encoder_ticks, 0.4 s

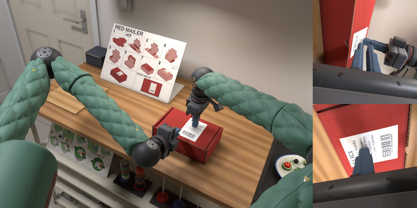R joints 120 29 -115 97 115 -78 -29, 791 -67 96, 0 0 -100, -100 2 0, 0. L joints 109 26 -104 132 29 -96 18, 685 -37 117, 95 -2 -31, 31 -1 95, 8. Torso joints 462. Base. Camera -3 -335 817, 69 39 -61, 52 -85 4
3417,2376,740,3151,3356,1157,1715,0,3284,2346,863,3554,2375,955,2254,8,462,0,0,2048

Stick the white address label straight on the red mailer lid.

3412,2381,735,3174,3348,1170,1730,0,3328,2494,865,3615,2392,1029,2194,60,463,0,0,2047
